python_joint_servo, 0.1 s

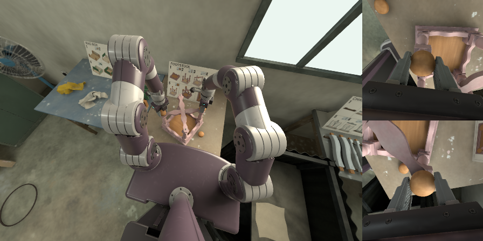R joints -24 37 26 80 0 37 116, 465 -6 1000, -1 0 -100, 100 -4 -1, 43. L joints 10 19 31 113 0 17 -131, 364 243 1000, -1 0 -100, 85 -52 -1, 44. Torso joints 826. Base. Camera 4 18 1681, 44 12 -89, 26 -97 0
right.servo_j([-0.423, 0.643, 0.448, 1.403, 0.002, 0.651, 2.028])
right.gripper.move(0.043)
left.servo_j([0.174, 0.339, 0.541, 1.971, 0.002, 0.297, -2.293])
left.gripper.move(0.044)
torso.move(0.826)
base.move(0.000, 0.000, 0.000)

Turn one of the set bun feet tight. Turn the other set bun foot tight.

right.servo_j([-0.422, 0.645, 0.446, 1.401, 0.002, 0.654, 2.036])
right.gripper.move(0.034)
left.servo_j([0.172, 0.332, 0.546, 1.978, 0.000, 0.284, -2.425])
left.gripper.move(0.034)
